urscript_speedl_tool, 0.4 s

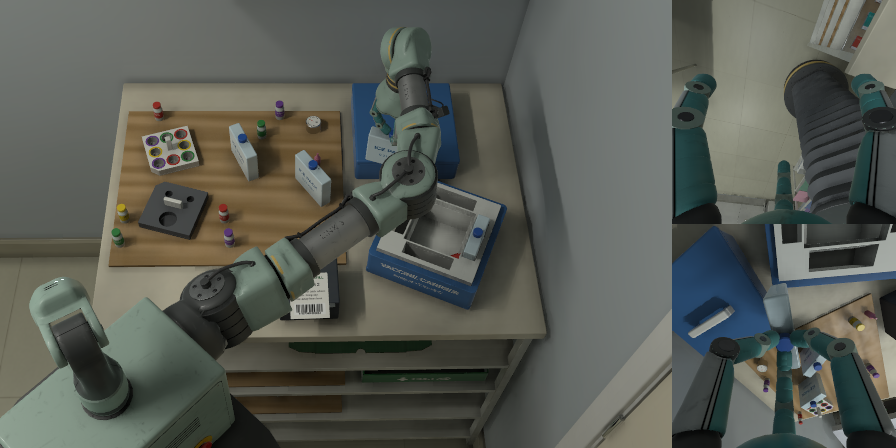R 165 1320 1063, 0 100 1, -84 1 -54, 13, tips 0 -14 146, 13 8 146, -12 7 145. L -625 1277 646, 0 100 0, 67 0 74, 142, tips 0 82 147, 71 -41 147, -71 -41 147. Base. Camera 2362, 3 84 54, 100 -4 0

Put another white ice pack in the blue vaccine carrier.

speedl(in_tool([0.201, -0.108, -0.024, -0.01, -0.01, 0.16]), a=5) # right
rq_move(255) # right
set_thumb([0.000, 0.000, 0.000]) # right
set_index([0.000, 0.000, 0.000]) # right
set_middle([0.000, 0.000, 0.000]) # right
speedl(in_tool([0.000, 0.000, 0.000, 0.00, 0.00, 0.00]), a=5) # left
rq_move(0) # left
set_thumb([0.000, 0.000, 0.000]) # left
set_index([0.000, 0.000, 0.000]) # left
set_middle([0.000, 0.000, 0.000]) # left
set_base([0.000, 0.000, 0.000])
